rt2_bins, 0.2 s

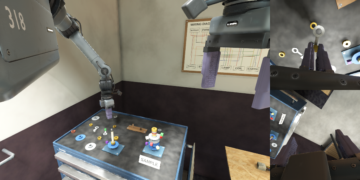R 387 -64 455, 0 0 -100, 0 -100 0, 94. L 226 561 99, 0 1 -100, 19 -98 -1, 11. Base. Camera 149 -244 542, 28 90 -33, 95 -31 -3

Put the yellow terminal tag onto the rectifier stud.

0 128 128 128 128 128 128 0 123 88 142 127 128 167 254 128 128 128
